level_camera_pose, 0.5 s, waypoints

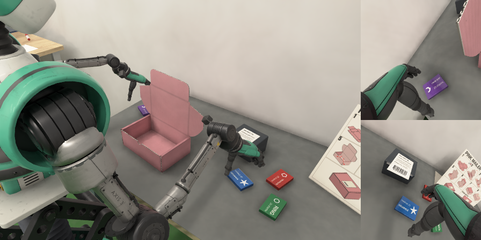R 206 645 670, 3 100 0, 88 -3 48, 96, tips 15 -11 123, 21 104 124, 4 104 125, -13 106 122, -28 102 104. L -190 650 1156, 2 100 0, -93 2 -38, 96, tips 15 11 123, 21 -104 125, 4 -104 125, -12 -105 122, -28 -103 103. Base. Camera 1510, 0 56 83, 100 0 0
R551661418503600500588497548096t500500500i500500500m500500500r500500500l500500500 L452663539502600500407502462096t500500500i500500500m500500500r500500500l500500500 B500500500

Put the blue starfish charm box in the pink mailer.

R553668421504600500588497547089t500510501i500498500m500493500r500495500l500495503 L452662539502600500407502462096
